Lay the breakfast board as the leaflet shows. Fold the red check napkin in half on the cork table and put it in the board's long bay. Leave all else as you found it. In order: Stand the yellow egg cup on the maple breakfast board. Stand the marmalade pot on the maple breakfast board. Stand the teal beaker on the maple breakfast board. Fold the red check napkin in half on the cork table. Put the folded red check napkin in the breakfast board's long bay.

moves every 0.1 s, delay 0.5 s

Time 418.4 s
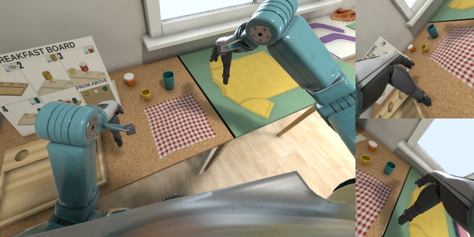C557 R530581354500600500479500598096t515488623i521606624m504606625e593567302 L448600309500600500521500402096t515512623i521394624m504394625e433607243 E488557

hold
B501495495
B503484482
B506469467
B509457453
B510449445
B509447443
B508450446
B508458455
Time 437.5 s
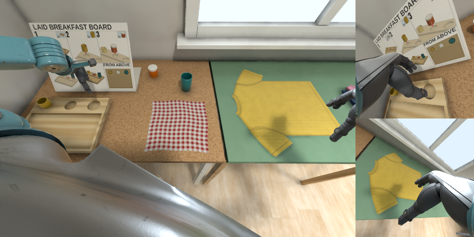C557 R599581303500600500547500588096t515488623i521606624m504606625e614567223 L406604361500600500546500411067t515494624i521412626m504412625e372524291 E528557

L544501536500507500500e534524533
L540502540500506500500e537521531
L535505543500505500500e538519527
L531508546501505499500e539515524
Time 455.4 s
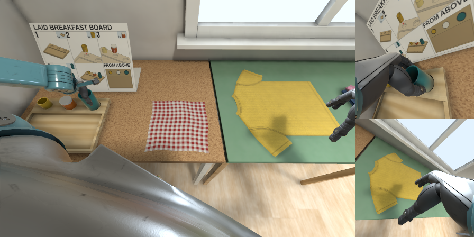C557 R599581303500600500547500588096t515488623i521606624m504606625e614567222 L397622357500600500555500416048t515485624i521422625m504422625e373527294 E528557

Lt501487498i500508499m500504499
Lt500499500i500500501m500501500
Lt500501500i500499500m500499500
Lt500501500i500499500m500498500
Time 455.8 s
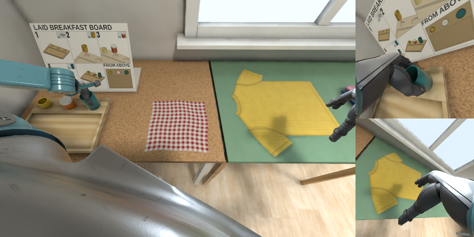C557 R599581303500600500547500588096t515488623i521606624m504606625e613567222 L397624357500600501555501416050t515487624i521421626m504422625e374528295 E528557

Lt500501500i500498500m500498500
Lt500502500i500497500m500497500
Lt500504500i500496500m500496500
Lt500503500i500498500m500497500
Lt500501500
hold
Rt500505501i500495501m500494500 L500497500t500504500i500495500m501495500
Rt500511501i500489501m500489500 L500493500
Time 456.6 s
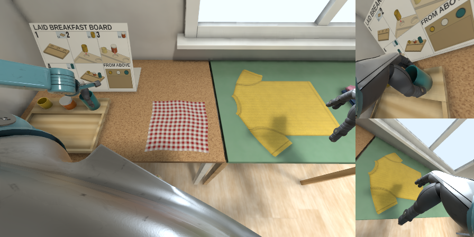C557 R599581303500600500547500588096t515488623i521606624m504606625e614567222 L397624357500600500555500416055t515488624i521419626m503419625e374528295 E528557

Rt500511501i500487501m500488500 L500485500
Rt500512500i500489500m500488500 L500477500m500499500
Rt500512500i500489500m500488500 L500471500
Rt500512500i500489500m500488500 L500470500
Rt500512500i500489500m500488500 L500474500
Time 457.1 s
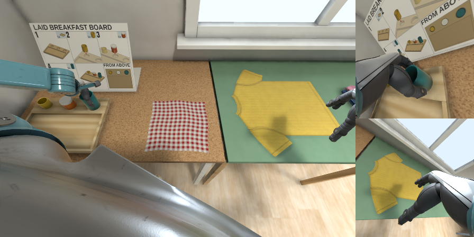C557 R599581303500600500547500588096t515489623i521604625m504605625e614567222 L397624357500600500555500416061t515492624i521416626m504415625e374528295 E528557

Rt500506500i500497500m500498500 L500482500
Rt500499500i500499500m500499500 L500490500
Rt500502500i500498500m500497500
Rt500507499i500493499m500496499 L500499500
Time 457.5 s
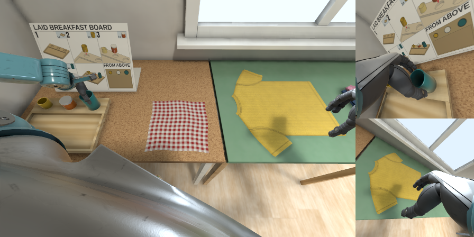C557 R599581303500600500547500588068t515505624i521588626m504589625e614567222 L397615357500600500555500416068t515495624i521412626m504412625e373522292 E528557

Rt500501500i500498500m500498500
Rt500503500i500497500m500498500
Rt500499500i500502500m500500501 B499500504
B495497516
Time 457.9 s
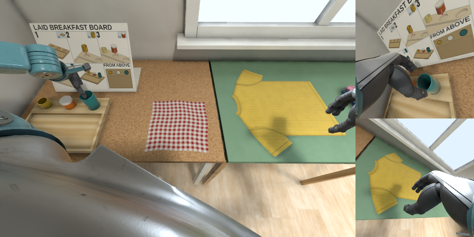C557 R599581303500600500547500588051t515514625i521580626m504581625e614567222 L397607357500600500555500416068t515495624i521412626m504412625e372518288 E528557

B489494532
B484491547
Rm500500499 B480489558
B479487564
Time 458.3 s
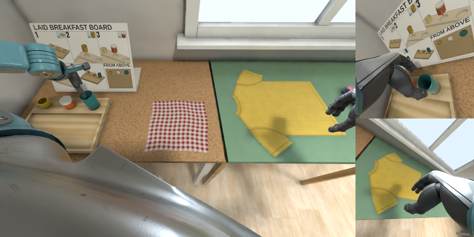C557 R599581303500600500547500588044t515517624i521576625m504577625e614567222 L397607357500600500555500416068t515495624i521412626m504412625e372518288 E528557

B479487566
B480487563
B482489555
B485492543
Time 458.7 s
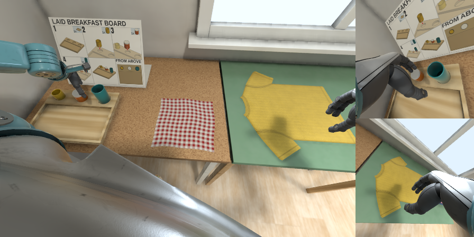C557 R599581303500600500547500588045t515517624i521577625m504577626e613567222 L396607357500600500555500416068t515495624i521412626m504412625e372518288 E528557

B490495528
B496498512
hold
hold
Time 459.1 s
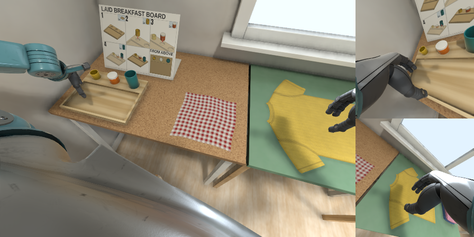C557 R599581303500600500547500588045t515517624i521577625m504577625e614567222 L397607357500600500555500416068t515495624i521412626m504412625e372518288 E528557

hold
hold
hold
hold
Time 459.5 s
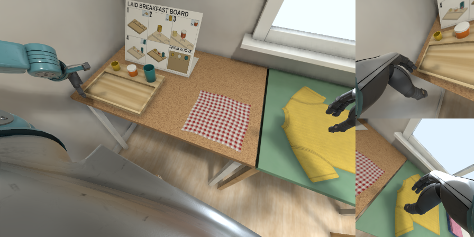C557 R599581303500600500547500588045t515517624i521577625m504577625e614567223 L397607357500600501555500416068t515495624i521412626m504412625e373518289 E528557

R498502502 L507501500500502500500t500498500i500501500m500502500
R495505504 L516502500500504500500t500492500i500507500m500508500
R491510508500499500500 L530504500500507500500t500489500i500511500m500511500
R488514511 L542506499500510500500t500498500i500500499m500501500
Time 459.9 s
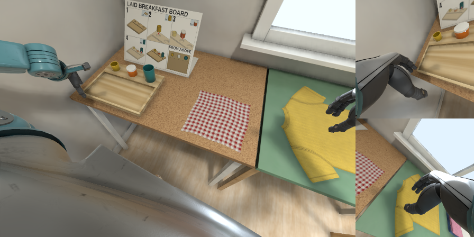C557 R599581303500600500547500588045t515517624i521577625m504577625e614567222 L397607357500600500555500416068t515495624i521412626m504412625e372518288 E528557

R486516513 L551507499500513500500t501490499i500505499m500503499
R485517514500499500500 L555507499500514500500t500497500i500504500m500503500
R484517515 L557508499500514500500t500501500i500501500m500501500
R484517515501499500500 L557508499500514500500t500493499i500506500m500503500
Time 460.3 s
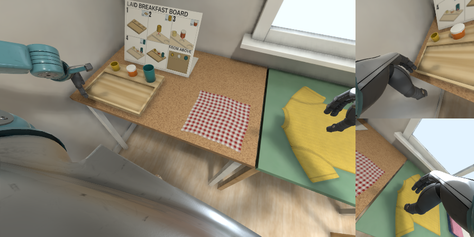C557 R598582304500600500547500588045t515517624i521577625m504577625e613568223 L400607357500600500552500415063t515492624i521414626m504415625e372519289 E528557

R484518514 L556508499500514500500t500499500i500501500m500502500
R484518514500499500500 L556508499500514500500t500495500i500504500
R483517514 L557507499500514499500t500503500i500499500
R484517515500499500500 L557507499500514499500
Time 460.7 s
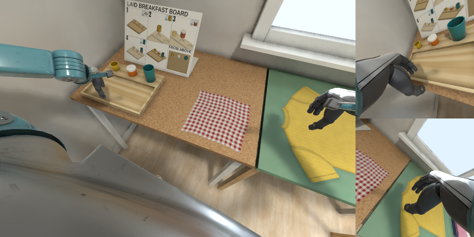C557 R593589309500600500546500589045t515517624i521577625m504577625e610572228 L420610357500600500536500407046t515483624i521422625m504421625e375529297 E528557

R484518514501499500500 L556508499500514500500t500503500e532532522
R484519514501498500500 L556509499500514500500e535528521
R484521514 L556509499501514499500
R484522514 L555511499501513499500
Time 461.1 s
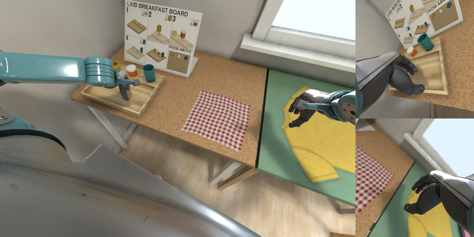C557 R586596316500600500545500589045t515517624i521577625m504577625e605576233 L444613356499600500517500401042t515481624i521424625m504423625e382545308 E528557

R484524514500499500500 L555513499500512500500
R485526514 L555513499500512500500
R485530514 L555515499500511500500
R485531514 L554516499500511499500e543514507
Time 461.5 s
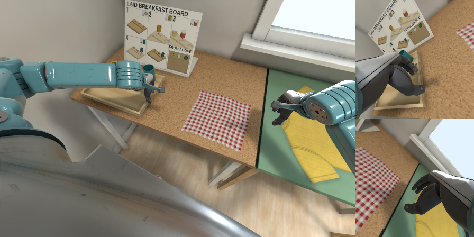C557 R579604322500600500543500590045t515517624i521577625m504577625e600579237 L469617356500600500496500400044t515483624i521424625m504424625e396559317 E528557

R485530513501499500500 L551516499500510499500e541510505
R487527511 L545514499501509499500e537508503
R490520508 L533511498501507499500
R494512506 L521507499500504499500
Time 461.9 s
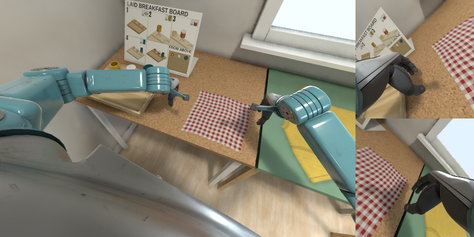C557 R572614328500600500542500591045t515517624i521577625m504577625e593583241 L492622355500600500477500403045t515483624i521424625m504424625e414570323 E528557

R497505503 L510503500
L503501500500501500500
hold
hold
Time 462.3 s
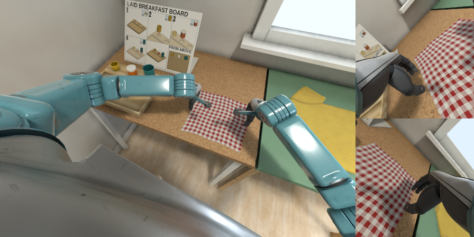C557 R566627333500600500541500591045t515517624i521577625m504577625e586587244 L514629355500600500463500407045t515483624i521424625m504424625e432575325 E528557

R501505499 L498505501
R503511498500500499500 L498511501
R503515498 L497515502501500500500
R503516499501500500500e501502496 L498515502
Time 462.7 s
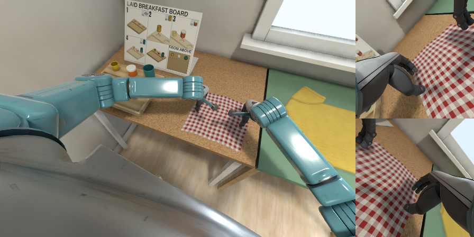C557 R564630335500600501541499591045t515517624i521577625m504577625e584588245 L520630355500600500459501409045t515483624i521424625m504424625e436576325 E528557

R502513499 L499513501
R501509500 L500510500
R499505500 L500505500
hold
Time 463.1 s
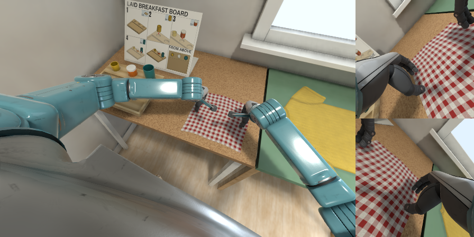C557 R565633335501600501541499591045t515517624i521577625m504577625e584588244 L520633355500600500459501409045t515483624i521424625m504424625e436577324 E528557

hold
Rt501502500i500498500m500498500 Lt500497500i500502500m500502500
Rt501504500i500495500m500496500 Lt500495500i500505500m500504500
Rm500496500 Lm500504500
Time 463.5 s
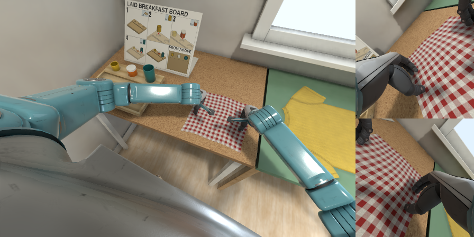C557 R565638334501600502541498591045t515517624i521577625m504577625e584589243 L519638356500600501459502409045t515483624i521424625m504424625e436579323 E528557

Rt501504500i500495500m500496500 Li500505500m500504500
Rt501504500i500496500m500496500 Lt501495500i500504500m500504500
Ri500496500m500496500 Li500504500m500504500
Rt501500500i500496500m500496500 Li500504500m500504500
Ri500496500m500496500 Lt501494500i500504500m500504500
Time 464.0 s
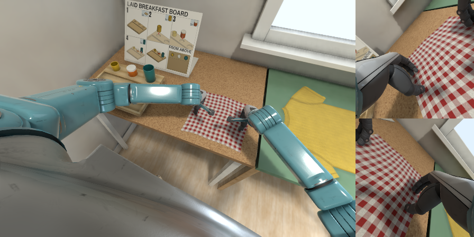C557 R565638335500600502541498591043t514517624i521575625m504575625e584589244 L519638356500600501459501409042t515482624i521426625m504425625e436579323 E528557

Ri500496500m500496500 Li500504500m500504500
Ri500496500m500496500 Lt501493500i500505500m500504500
Ri500495500m500496500 L500503501t501493500i500505500m500504500
Ri500495500m500496500 Lt501492499i500505500m500504500
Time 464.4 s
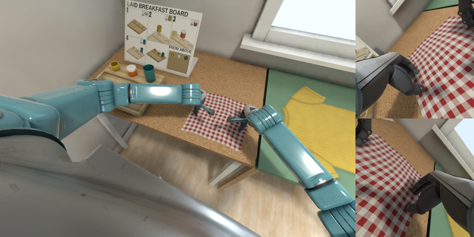C557 R565638334500600502541498591036t514518624i521569625m504570625e584589244 L519638355500600501459501409036t515482624i521431625m504431625e436579323 E528557

Ri500495500m500496500 Lt501491499i500505500m500504500
Ri500495500m500496500 Lt501491499i500505500m500504500
Ri500495500m500496500 Li500505500m500505500
Ri500494500m500496500 Lt501491500i500505500m500505500
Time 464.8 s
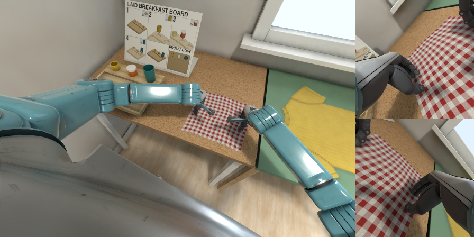C557 R565638335500600502541498591032t514518624i521564625m504565625e584589244 L519638355500600501459501409030t515481625i521437625m504436625e436579323 E528557

Ri500494499m500496500 Li500506500m500505500
Ri500493499m500496500 Lt501490499i500506499m500505500
Ri500494499m500495500 Lt501488499i500506498m500505500
Ri500495499m500495500 Lt501488499i500504499m500505500
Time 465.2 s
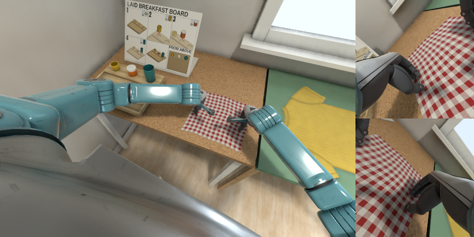C557 R565638335500600502541498591027t514518624i521558626m504560625e584589244 L519638355500600501459501409022t514479625i521443625m504441625e436579323 E528557

Rm500495500 Lt501488499m500505500
Rm500495500 Lt501487499
Rt501506500m500500499 Lt501487499
Rt501513499i499496499m500498499 Lt501487499
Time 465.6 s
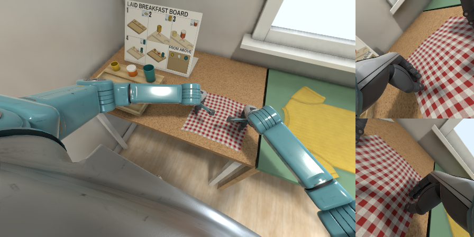C557 R565638335501600502541498591021t514518624i521552625m504555625e584589244 L519638355500600501459501409014t514477626i521449626m504447625e437579323 E528557

Rt502519497i499492497m500497498 L499504502t501486498
Rt502519496i499491496m500495498 Lt501486498
Rt501515497i499493497m500494499 Li500502499
Rm500496499 Lt501485495i499506497m500503498
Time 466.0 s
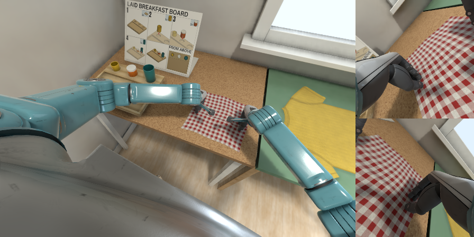C557 R565638335500600502541498591015t514518624i521547624m504549625e584589244 L519638355500600501459501409003t514471626i521453625m504453625e436579323 E528557

Rt501513497 Lt502480492i498510495m500505497
Rt501514497 Lt502478492i498511495m500506497
L499503502
R501497500t501513496 L499497502m501504498
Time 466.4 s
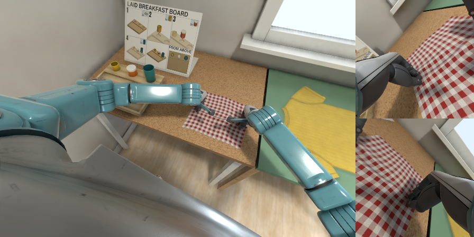C557 R565638335500600502541498591000t516530623i521543623m504546623e584589244 L519638355501600501459501409000t514463626i521453625m504453625e436579323 E528557

R501490500t501513496 L499491502
R501482501 L500482501
R500478500 L500478500
R500480500 L500480500
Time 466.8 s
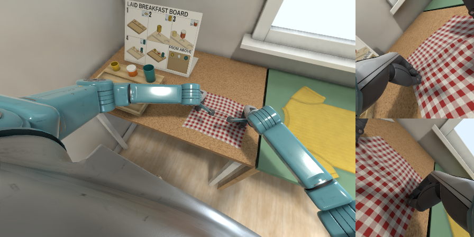C557 R565638335500600502541498591000t515531623i520544623m504543623e584589244 L519638355501600501459501409000t514460625i521453624m504455624e436579323 E528557

R500485500 L500485500t501498499i500497501m500496500
R500491500 L500491500
hold
Lt501491497i499504498m500501499
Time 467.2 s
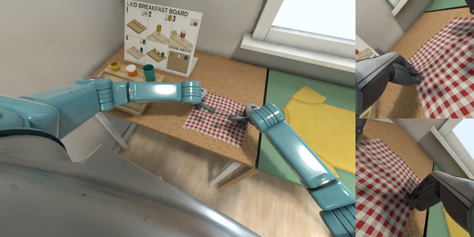C557 R565634334501600502541498591000t515532624i520544623m504543623e585588243 L519634355500600501459501409000t514459625i521453625m504454625e436578324 E528557

Lt501494498i499502499m500501500
Lm499500500
Lm500501500
Li500503499m500501500
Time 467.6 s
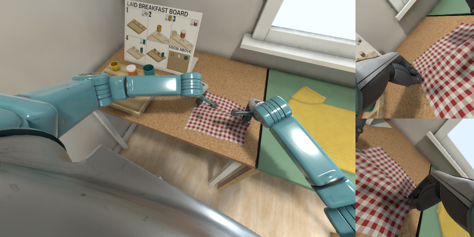C557 R565627334501600502541498591000t515532624i520544623m504543623e586587244 L519627355500600502459502409000t514459625i522450626m504451625e435576325 E528557

Lm501500500
Lt501496499i500502499
hold
hold
Lt501495498
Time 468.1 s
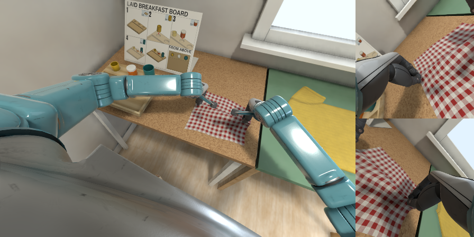C557 R565627334501600502541498591000t515532624i520544623m504543623e586587244 L519627355500600501459501409000t514458625i521449626m504451625e435576325 E528557

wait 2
Lt501496499
Lt500504500i500494501m499493501
Lt500518501i501483502m499478503
Lt500524500i501475501m500479500
Lt500521500i500482500
Li499490498m500491498
Lt501504500
hold
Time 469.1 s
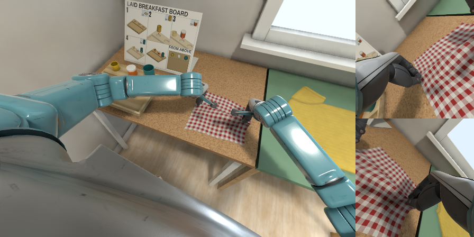C557 R565627334501600502541498591000t515532624i520544623m504543623e586587244 L519627355500600501459501409000t514460624i521446626m504446626e435576325 E528557

hold
hold
hold
R500502500 L501502500e501498501
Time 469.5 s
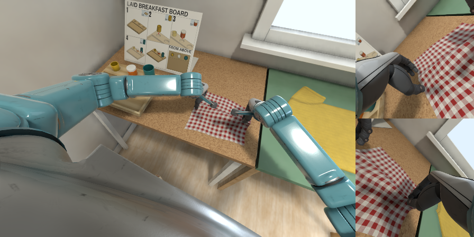C557 R565627334501600502541498591000t515532624i520544623m504543623e586587244 L519627355500600501459501409043t514483625i521424626m504426625e435576325 E528557

R500504501 L503505500e502499501
R500505501 L503506500
R500505500 L503506500
R500504500 L503506501
R500504500 L503507500
R500505500 L503507500
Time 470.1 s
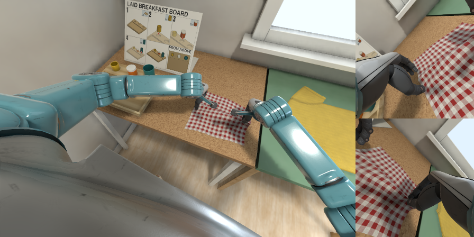C557 R565628334501600502541498591000t515532624i520544623m504543623e586587244 L519628355500600501459502409045t515483625i521423625m504423625e435575325 E528557

R500505500 L503506501
R500505500 L503506500
R499505501 L503506500
R499505501 L503506500
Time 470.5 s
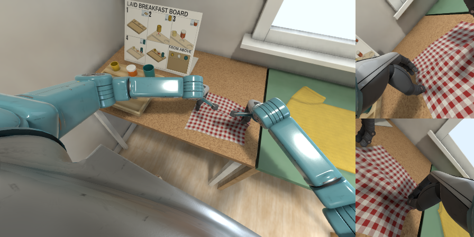C557 R565630334501600502541498591000t515532624i520544623m504543623e585587244 L521630356500600501459501409045t515483625i521423625m504423625e437576325 E528557

R500505500 L502506501
R501506500 L502508500
R500508500 L502508500
R500509500 L501509500
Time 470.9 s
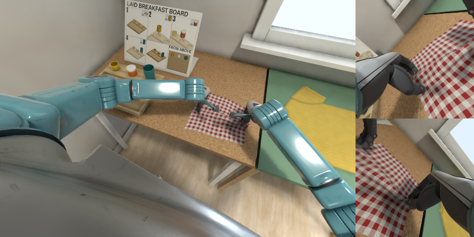C557 R565632334501600502541498591000t515532624i520544623m504543623e585588244 L522633355500600501459501409045t515483625i521423625m504423625e438577324 E528557

R500508500 L500509500
R501505500
hold
hold
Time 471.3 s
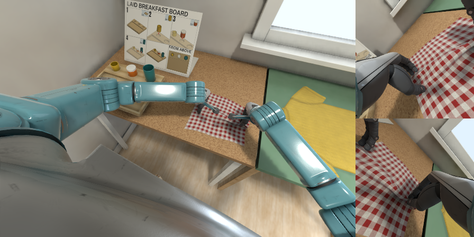C557 R565634335501600502541498591000t515532624i520544623m504543623e584588244 L523636356500600501459501409045t515483625i521423625m504423625e440578323 E528557

Lt501495499i500503500m500503500
Lt501493499i500504500m500505500
Lt501494500i500504500
Li500504500m500505500
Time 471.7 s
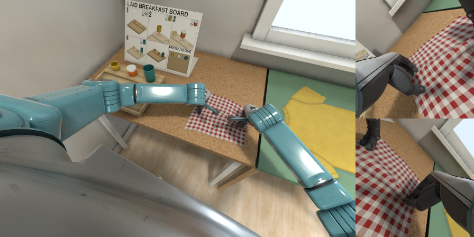C557 R565637335501600502541498591000t515532624i520544623m504543623e583589244 L523638356501600501459501409045t514483625i521423625m504423625e440579323 E528557

Li500504500m500504500
Lt501494500i500504500m500504500
Li500504500m500505500
Lt501493499i500504500
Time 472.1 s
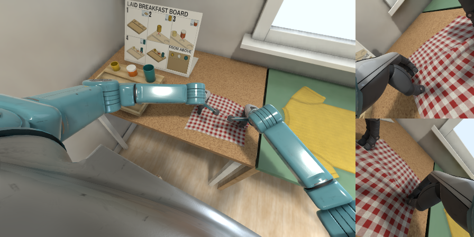C557 R566637335501600502541498591000t515532624i520544623m504543623e583589244 L523638356500600501459501409041t514483624i521426625m504427625e441579323 E528557

Lt501498499i500504500m500505500
Li500504500m500505500
Lt501498500i500504500m500505500
Lt501498500i500504500m500505500
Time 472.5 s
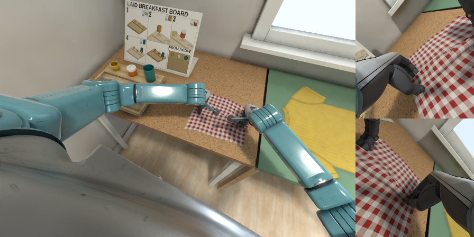C557 R566637335501600502541498591000t515532624i520544623m504543623e583589244 L523638356500600501459501409036t514482625i521431625m504432625e440579323 E528557

Li500504500m500505500
Li500504500m500505500
Li500505500m500505500
Li500505500m500505500
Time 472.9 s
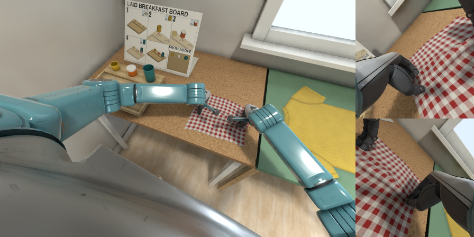C557 R566637335501600502541498591000t515532624i520544623m504543623e583589243 L523638356500600501459501409031t514483624i521436625m504438625e440579323 E528557

Li500505500m500505500
Li500506500m500505500
Li500506500m500505500
Li500506499m500505500
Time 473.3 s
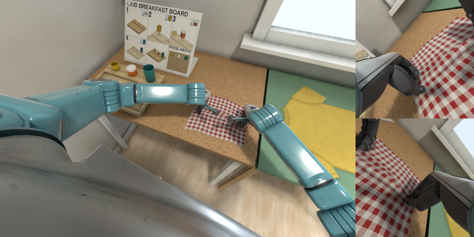C557 R566637335501600502541498591000t515532624i520544623m504543623e583589243 L523638356501600501459501409026t514483624i521440625m504444625e440579323 E528557

Lt500496500m500501500
Lt501489499i499505498m500502499
Lt501483498i499507497m500504498
Lt502480496i499509496m501506497
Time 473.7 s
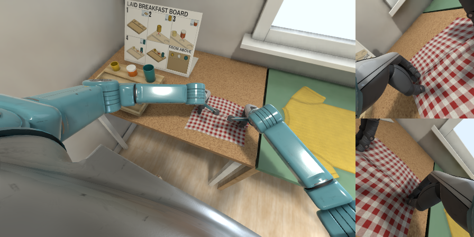C557 R566637335501600502541498591000t515532624i520544623m504543623e583589243 L523638356501600502459502409019t515482624i521446626m504450626e440579323 E528557

R500500500 L499503501t502483496i499508497m501506498
R500494500 L499497501t501488497i499506498
R500488500 L499490500t501488497i500506497
R500481501e506492504 L499483500t501489497m500503498
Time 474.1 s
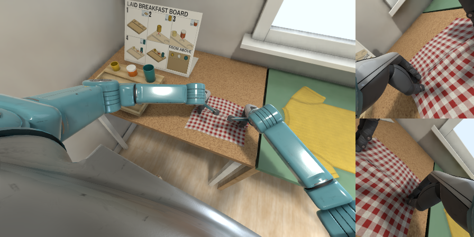C557 R566637335501600502541498591000t515532624i520544623m504543623e583589244 L523638356501600501459502409011t515479624i521453624m504453625e440579323 E528557

R500478500 L500478500
R500480500 L500480500t501490497
R500486500 L500485500
R500493500
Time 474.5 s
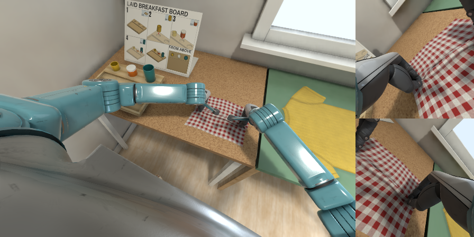C557 R565635335500600502541498591000t515532624i520544623m504543623e584589243 L523637356500600501459501409000t516467623i519458622m505456624e440579323 E528557

hold
L500500500
hold
R500499501 L500498501
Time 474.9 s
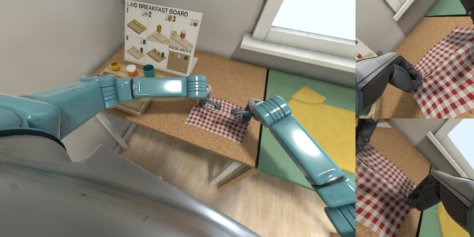C557 R566627335501600502541498591000t515532624i520544623m504543623e586587245 L523629356501600501459502409000t515466623i522458623m505457624e439577325 E528557

R501494505 L501494504
R503488510 L503487509e502491506
R507478517 L505477516e505486509
R510470522 L507468522501500499500e507483510
R510465526 L508463525e509481510
